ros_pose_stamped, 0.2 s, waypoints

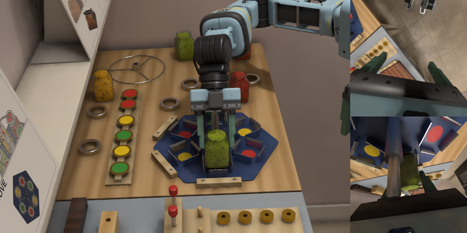R 459 -385 78, 39 41 -83, -74 68 -1, 56. L 431 -32 252, 0 0 -100, 0 100 0, 110. Base. Camera 1119 285 805, -52 -64 -57, -74 66 -6
right_pose: {position: {x: 0.4588, y: -0.3850, z: 0.0777}, orientation: {x: -0.385, y: 0.874, z: 0.115, w: 0.272}}
right_gripper: {position: 0.0555}
left_pose: {position: {x: 0.4312, y: -0.0319, z: 0.2521}, orientation: {x: -0.001, y: 1.000, z: 0.000, w: 0.001}}
left_gripper: {position: 0.1100}
base: {forward: 0.0000, left: 0.0000, turn_left: 0.000}

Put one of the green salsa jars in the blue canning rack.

right_pose: {position: {x: 0.4589, y: -0.3848, z: 0.0642}, orientation: {x: -0.385, y: 0.874, z: 0.115, w: 0.273}}
right_gripper: {position: 0.0460}
left_pose: {position: {x: 0.4309, y: -0.0318, z: 0.2521}, orientation: {x: -0.001, y: 1.000, z: -0.001, w: 0.001}}
base: {forward: -0.0001, left: 0.0000, turn_left: 0.000}
